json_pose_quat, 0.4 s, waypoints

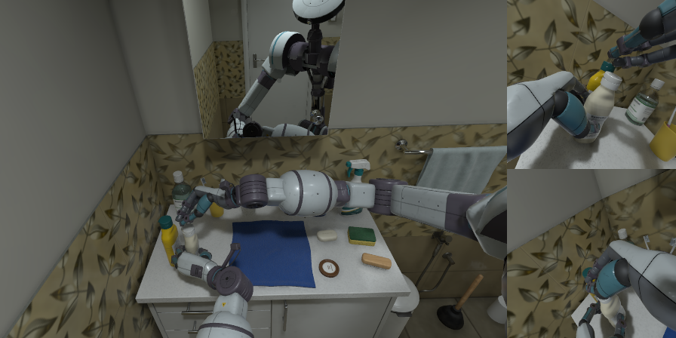R 772 48 231, 22 79 -57, 96 -27 1, 0, tips 21 50 153, 30 65 155, 6 63 154. L 762 48 83, 74 -42 -52, -60 -77 -23, 33, tips 21 -31 153, 30 -87 155, 6 -82 154. Camera 170 313 831, 59 -58 -56, -71 -70 -3
{"right": {"position": [0.772, 0.048, 0.231], "rotation": [0.278, -0.703, -0.539, -0.372], "gripper": 0.000, "thumb": [0.021, 0.050, 0.153], "index": [0.030, 0.065, 0.155], "middle": [0.006, 0.063, 0.154]}, "left": {"position": [0.762, 0.048, 0.083], "rotation": [0.059, 0.806, -0.334, 0.485], "gripper": 0.033, "thumb": [0.021, -0.031, 0.153], "index": [0.030, -0.087, 0.155], "middle": [0.006, -0.082, 0.154]}}

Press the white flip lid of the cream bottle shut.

{"right": {"position": [0.772, 0.046, 0.207], "thumb": [0.022, 0.052, 0.152], "index": [0.029, 0.062, 0.154], "middle": [0.006, 0.064, 0.153]}, "left": {"position": [0.762, 0.048, 0.082], "gripper": 0.018, "thumb": [0.024, -0.049, 0.149], "index": [0.030, -0.073, 0.151], "middle": [0.006, -0.080, 0.153]}}
